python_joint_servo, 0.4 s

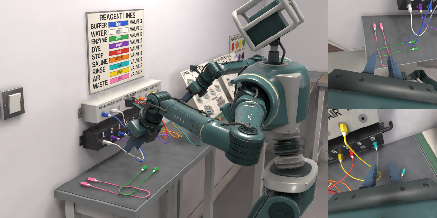R joints 91 64 -89 134 50 -81 78, 467 -236 1039, 67 -6 -74, -9 -100 -1, 31. L joints 108 109 -99 130 90 -65 2, 369 397 1039, 55 -20 -81, -33 -94 1, 30. Torso joints 407. Base. Camera -285 1499 1516, 43 -86 -26, -90 -45 1
right.servo_j([1.585, 1.114, -1.548, 2.331, 0.879, -1.408, 1.365])
right.gripper.move(0.031)
left.servo_j([1.889, 1.902, -1.723, 2.266, 1.574, -1.128, 0.039])
left.gripper.move(0.030)
torso.move(0.407)
base.move(0.000, 0.000, 0.000)

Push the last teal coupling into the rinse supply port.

right.servo_j([1.501, 1.112, -1.638, 2.283, 0.809, -1.545, 1.675])
left.servo_j([1.890, 1.901, -1.721, 2.266, 1.576, -1.131, 0.039])
